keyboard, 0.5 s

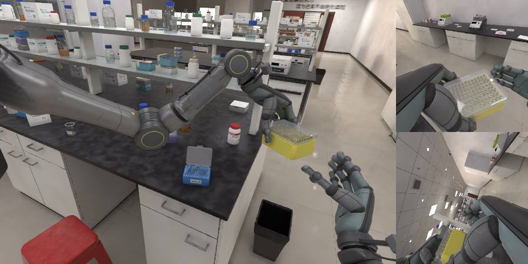R 330 306 431, -43 -38 82, 88 -1 47, 109, tips 18 -8 148, 25 119 149, 5 119 149, -15 119 145, -33 117 125. L 258 297 561, 15 89 -44, -90 -6 -43, 82, tips 18 -9 149, 25 -109 151, 5 -108 149, -15 -108 145, -33 -111 128. Camera 669, 2 47 88, 100 -4 0

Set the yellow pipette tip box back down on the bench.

R> d6 r1 s10 x1 little 0 1 0 L> a88 f29 w67 q6 x15
